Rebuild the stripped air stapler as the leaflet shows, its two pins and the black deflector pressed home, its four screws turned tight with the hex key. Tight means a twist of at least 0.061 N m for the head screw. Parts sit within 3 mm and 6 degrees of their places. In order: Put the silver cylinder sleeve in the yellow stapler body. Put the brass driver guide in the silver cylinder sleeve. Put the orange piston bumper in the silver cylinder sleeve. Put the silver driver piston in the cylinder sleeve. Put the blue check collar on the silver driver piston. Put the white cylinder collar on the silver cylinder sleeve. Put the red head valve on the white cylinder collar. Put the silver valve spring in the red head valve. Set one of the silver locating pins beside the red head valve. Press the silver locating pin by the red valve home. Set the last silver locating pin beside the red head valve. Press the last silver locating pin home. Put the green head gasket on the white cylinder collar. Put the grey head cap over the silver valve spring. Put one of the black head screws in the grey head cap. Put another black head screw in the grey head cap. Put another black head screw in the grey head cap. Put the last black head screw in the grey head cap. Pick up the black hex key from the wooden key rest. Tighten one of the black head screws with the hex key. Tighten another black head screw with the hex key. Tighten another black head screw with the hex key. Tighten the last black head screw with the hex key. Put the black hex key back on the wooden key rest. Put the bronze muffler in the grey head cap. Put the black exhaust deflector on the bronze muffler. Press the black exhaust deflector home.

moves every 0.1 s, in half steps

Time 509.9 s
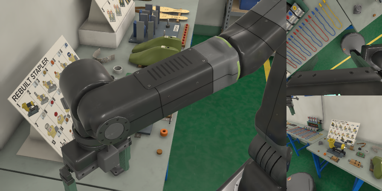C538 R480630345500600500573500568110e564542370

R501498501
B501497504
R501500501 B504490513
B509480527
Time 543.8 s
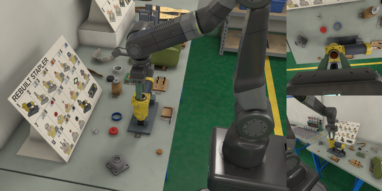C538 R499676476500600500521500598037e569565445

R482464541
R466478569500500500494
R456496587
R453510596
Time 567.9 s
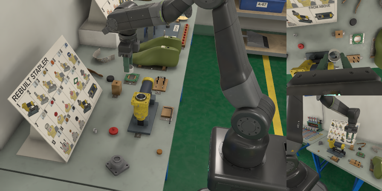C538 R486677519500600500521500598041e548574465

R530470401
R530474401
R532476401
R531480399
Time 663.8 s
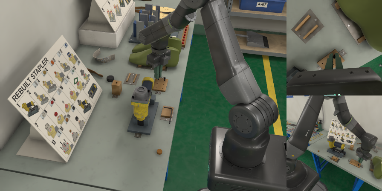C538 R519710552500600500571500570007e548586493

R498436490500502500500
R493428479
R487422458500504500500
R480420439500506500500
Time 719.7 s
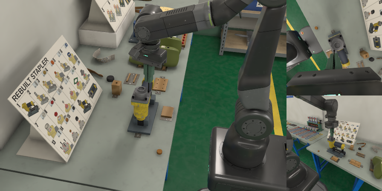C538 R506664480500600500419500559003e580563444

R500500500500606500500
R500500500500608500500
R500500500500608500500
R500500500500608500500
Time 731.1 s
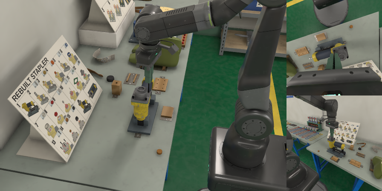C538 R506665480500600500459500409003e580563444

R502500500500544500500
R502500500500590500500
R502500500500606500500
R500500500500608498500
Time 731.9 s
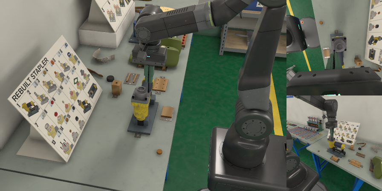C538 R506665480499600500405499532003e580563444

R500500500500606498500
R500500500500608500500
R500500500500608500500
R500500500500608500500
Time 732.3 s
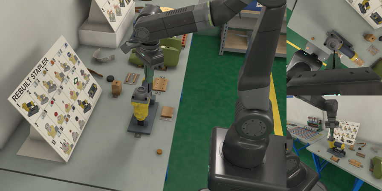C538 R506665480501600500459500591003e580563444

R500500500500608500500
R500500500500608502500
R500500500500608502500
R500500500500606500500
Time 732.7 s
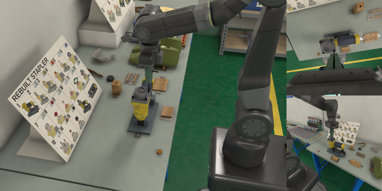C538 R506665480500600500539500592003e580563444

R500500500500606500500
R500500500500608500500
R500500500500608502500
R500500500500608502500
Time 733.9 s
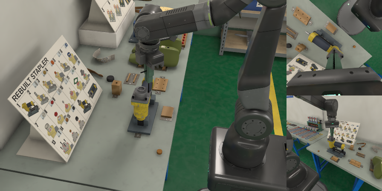C538 R506664480500600500553500415003e580563444

R502490500502448500500
R500496500500412500500
R500500500500396500500
R500500500500394500500
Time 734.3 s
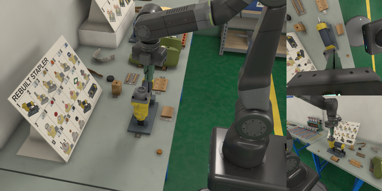C538 R506663480500600500594500466003e581563444

R500500498500394500500
R500500500500394500500
R502500500500394500500
R502498500500394500500
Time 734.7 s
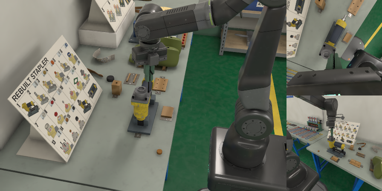C538 R506663480500600500590500545003e581563444

R500498500500394500500
R500500500500394500500
R502500500500394500500
R502500500500394500500
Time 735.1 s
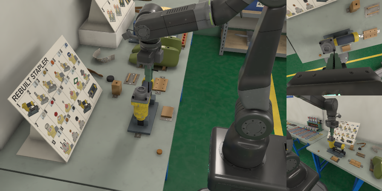C538 R506663480500600500529500596003e581563444

R500500500500394500500
R500500500502394500500
R500498500502394500500
R502498498500394500500
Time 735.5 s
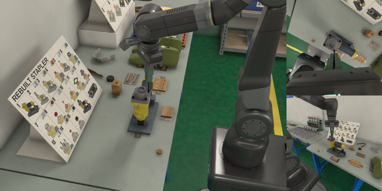C538 R506663480500600500451500587003e581563444

R502500500500394500500
R500500500500394500500
R500500500500394500500
R500500500500394500500
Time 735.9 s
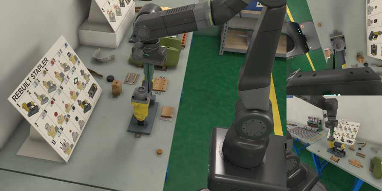C538 R506663480500600500403500524003e580563444

R502500500500394500500
R502498500500394500500
R502498500500394502500
R500500500500394502500
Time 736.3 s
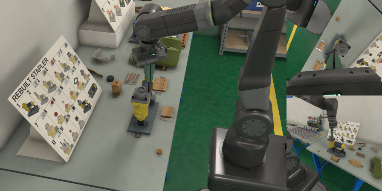C538 R506663480500600500416500446003e581563444

R500500498500394500500
R500500498500402500500
R502502500500440500500
R502504500500480500500
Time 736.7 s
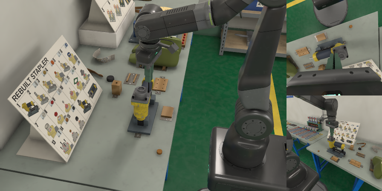C538 R506664480500600500459500409003e581563444

R500506500500496500500
R500508500
hold
hold
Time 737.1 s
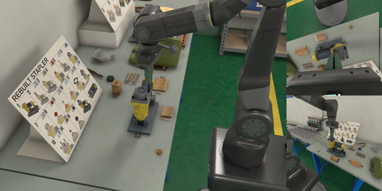C538 R506665480500600500459500409003e580563444

R502500500500544500500
R502500500500588500500
R502500500500600500500
R500500500500602500500
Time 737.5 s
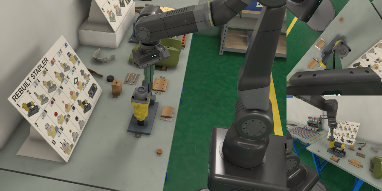C538 R506665480500600500414500449003e580563444

R500500500500602500500
R500500500500602500500
R500500500500602500500
R500500500500602500500
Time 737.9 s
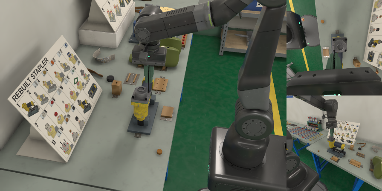C538 R506665480500600500403500525003e580563444

R500500500500602500500
R500500500500602500500
R500500500500602500500
R500500500500602500500
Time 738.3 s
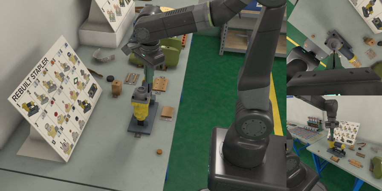C538 R506665480501600500449500586003e580563444

R500500500500602502500
R500500500500602502500
R500500500500602500500
R500500500500602500500
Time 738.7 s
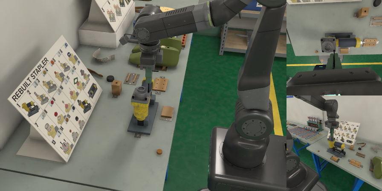C538 R506665480500600500515500599003e580563444

R500500500500602502500
R500500500500602502500
R500500500500602500500
R500500500500604500500
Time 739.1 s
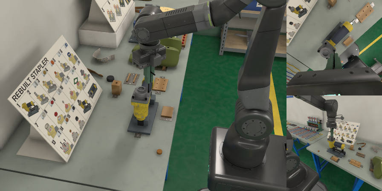C538 R506665480500600500586500551003e580563444

R500500500500604500500
R500498500500594502500
R500492500500550502500
R500488500500498500500
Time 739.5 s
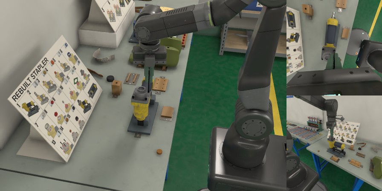C538 R506664480500600500600500503003e580563444

R500490500500450500500
R502496500500416500500
R502498500500402500500
R500500500500400500500
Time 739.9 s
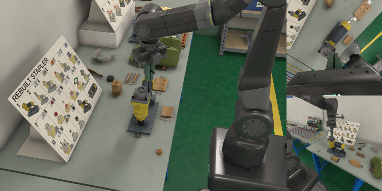C538 R506663480500600500579500561003e581563444

R500500500500400500500
R500500500500400500500
R502500500500400500500
R502500500500400500500
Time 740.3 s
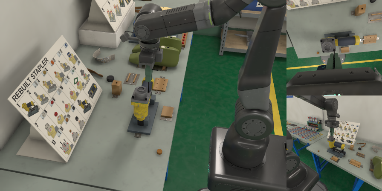C538 R506663480500600500514500599003e580563444

R500500500500400502500
R500500500500400502500
R502500500502400500500
R502498500502398500500
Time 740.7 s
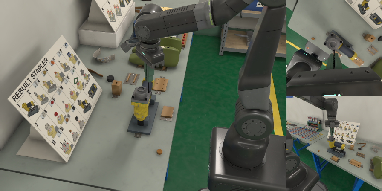C538 R506664480500600500449500586003e581563444

R500498498500398500500
R500500498500400500500
R500500500500400500500
R502500500500400500500
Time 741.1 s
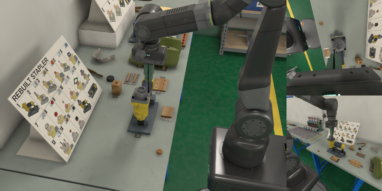C538 R506663480500600500401500517003e581563444

R502500500500400500500
R500500500500400500500
R500500500500400500500
R500500500500400500500
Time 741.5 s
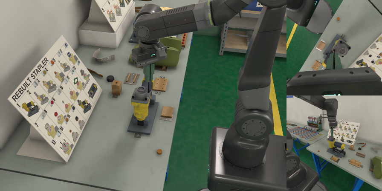C538 R506664480500600500412500452003e580563444

R502498500500398502500
R502498500500406502500
R502502500500442500500
R500506500
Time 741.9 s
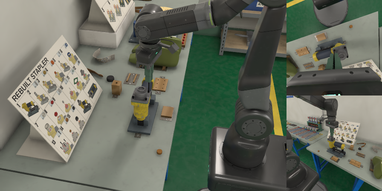C538 R506664480500600500459500409003e581563444

R500506500
R502506500500500500500
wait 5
R502500500
hold
hold
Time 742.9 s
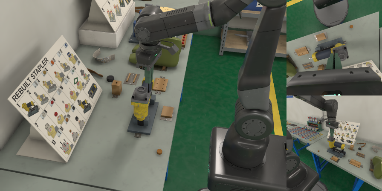C538 R506665480500600500459500409003e580563444

R502500500500542500500
R502500500500586498500
R502500500500600498500
R502500500500602500500
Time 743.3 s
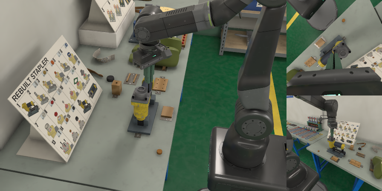C538 R506665480500600500420500441003e580563444

R502500500500602500500
R502500500500602498500
R502500500500602498500
R502500500500602500500
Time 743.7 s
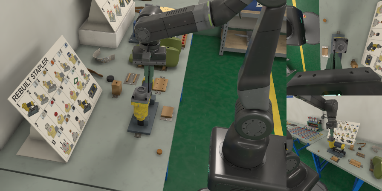C538 R506665480500600500400500505003e580563444

R502500500500600500500
R502500500500600500500
R502500500500602498500
R502500500500602498500
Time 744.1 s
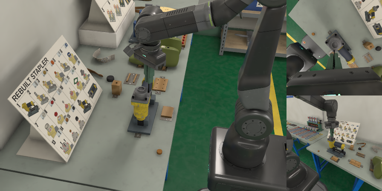C538 R506665480500600500440500580003e580563444

R502500500500602500500
R502500500500602500500
R502500500500602500500
R502500500500602500500
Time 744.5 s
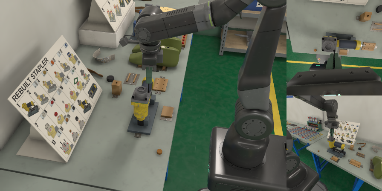C538 R506665480500600500514500599003e580563444

R502500500500602500500
R500500500500600498500
R500500500498600498500
R502500500500602500500
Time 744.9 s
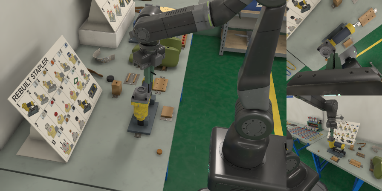C538 R506665480501600500579500561003e580563444

R502500500500602502500
R502500502500602500500
R502500502500602500500
R502500500500602500500
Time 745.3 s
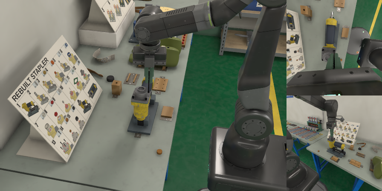C538 R506665480500600500600500498003e580563444

R502500500500602500500
R502500500500602498500
R502500500500602498500
R502500502500600498500
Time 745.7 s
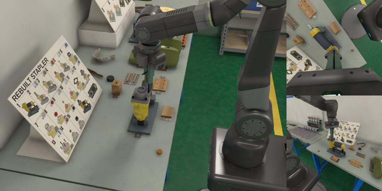C538 R506665480500600500562500421003e580563444

R502500502500602500500
R502500500502596500500
R502500500502558498500
R502500500500520498500
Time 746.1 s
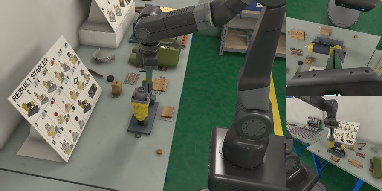C538 R506665480500600500504500400003e580563444

hold
R502500500500502500500
hold
hold
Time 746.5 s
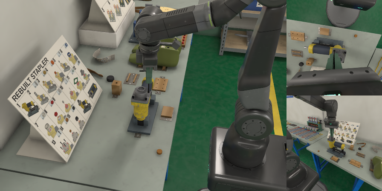C538 R506665480500600500503500400003e580563444

R502500500500494498500
R502500500500486498500
R502500500500482500500
R502498500500482500500
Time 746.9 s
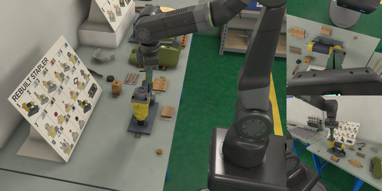C538 R506665480500600500513500401003e580563444

R502490500500482500500
R502482500500478500500
R500480500500456500500
R498482498500430500500
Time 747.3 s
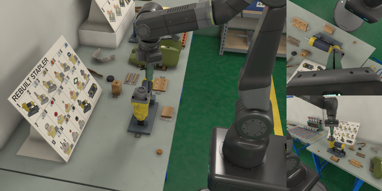C538 R506662480500600500533500406003e581563443

R495482497500410500500
R495482495500400500500
R495486495500396500500
R492488493500394500500
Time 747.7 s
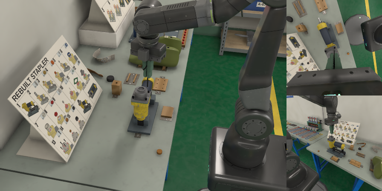C538 R505658479500600500592500462003e582563443

R490488494500394500500
R490490494500394500500
R492494493500396500500
R492494493500396500500
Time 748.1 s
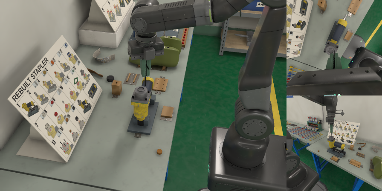C538 R503657477500600500592500540003e582563443

R490494494500394500500
R490496492500394500500
R490498492500394500500
R490498494500394500500
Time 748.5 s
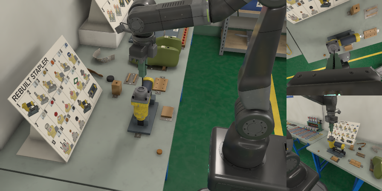C538 R501656476500600500543500590003e580563443

R490498494500394500500
R490498492500394502500
R490498492500394502500
R490500494500394500500
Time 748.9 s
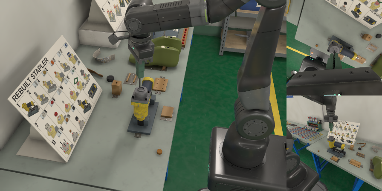C538 R498656474500600500455500589003e579563443

R490502494502394500500
R490504492500394500500
R490504492500396500500
R490504494500396502500
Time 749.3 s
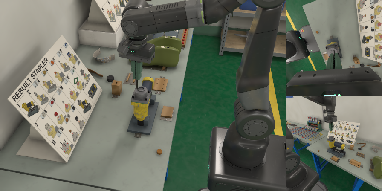C538 R496657473500600500404500529003e576563443

R492506493500394502500
R492508493500394500500
R492510493500394500500
R492510493500394500500
